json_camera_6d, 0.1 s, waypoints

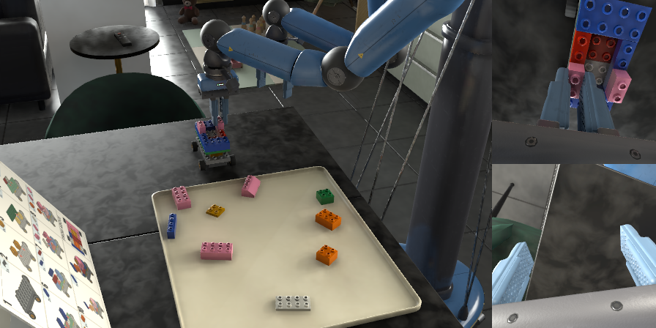R 82 -223 1668, 0 84 54, 70 38 -60, 94. L -69 -117 1473, 1 84 54, -96 15 -22, 14. Base. Camera 1542, -1 -85 -53
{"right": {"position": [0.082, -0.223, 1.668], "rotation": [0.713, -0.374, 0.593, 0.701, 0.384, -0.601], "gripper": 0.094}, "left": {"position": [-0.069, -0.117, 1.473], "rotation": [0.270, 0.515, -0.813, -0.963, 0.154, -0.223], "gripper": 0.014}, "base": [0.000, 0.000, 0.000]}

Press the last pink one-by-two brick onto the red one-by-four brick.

{"right": {"position": [0.083, -0.223, 1.668], "rotation": [0.713, -0.374, 0.593, 0.701, 0.384, -0.601], "gripper": 0.094}, "left": {"position": [-0.066, -0.109, 1.478], "rotation": [0.270, 0.516, -0.813, -0.963, 0.153, -0.223], "gripper": 0.000}, "base": [0.000, 0.000, 0.000]}
